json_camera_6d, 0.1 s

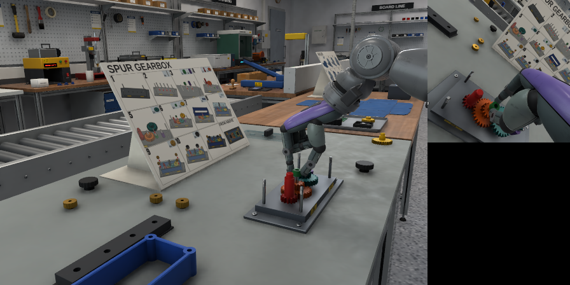R 160 48 666, 0 97 25, -84 -13 52, 0, tips 15 37 122, 16 64 122, 7 33 70, -8 29 63, -17 31 56. Base. Camera 1137, -2 -97 -25
{"arm": {"position": [0.160, 0.048, 0.666], "rotation": [-0.536, 0.211, -0.817, -0.844, -0.130, 0.520], "gripper": 0.000, "thumb": [0.015, 0.037, 0.122], "index": [0.016, 0.064, 0.122], "middle": [0.007, 0.033, 0.070], "ring": [-0.008, 0.029, 0.063], "little": [-0.017, 0.031, 0.056]}, "base": [0.000, 0.000, 0.000]}

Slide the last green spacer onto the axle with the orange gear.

{"arm": {"position": [0.160, 0.053, 0.667], "rotation": [-0.536, 0.211, -0.817, -0.844, -0.131, 0.520], "gripper": 0.000, "thumb": [0.016, 0.048, 0.118], "index": [0.017, 0.054, 0.121], "middle": [0.007, 0.032, 0.070], "ring": [-0.008, 0.029, 0.063], "little": [-0.017, 0.031, 0.057]}, "base": [0.000, 0.000, 0.000]}
